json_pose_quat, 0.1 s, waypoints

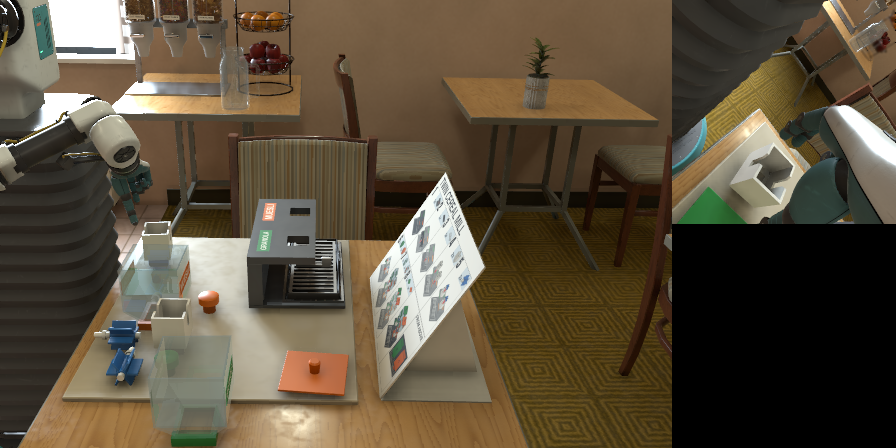R 279 -207 934, 13 10 -99, -26 96 7, 88, tips 15 -5 125, 24 98 126, 6 99 126, -10 40 66, -22 39 60. Base. Camera 658 -1543 1516, 4 91 -42, 100 -3 2
{"arm": {"position": [0.279, -0.207, 0.934], "rotation": [0.070, -0.128, 0.988, 0.042], "gripper": 0.088, "thumb": [0.015, -0.005, 0.125], "index": [0.024, 0.098, 0.126], "middle": [0.006, 0.099, 0.126], "ring": [-0.010, 0.040, 0.066], "little": [-0.022, 0.039, 0.060]}, "base": [0.000, 0.000, 0.000]}

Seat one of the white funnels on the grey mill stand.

{"arm": {"position": [0.291, -0.175, 0.917], "rotation": [0.129, -0.093, 0.985, 0.064], "ring": [-0.010, 0.040, 0.065], "little": [-0.021, 0.040, 0.059]}, "base": [0.000, 0.000, -0.001]}
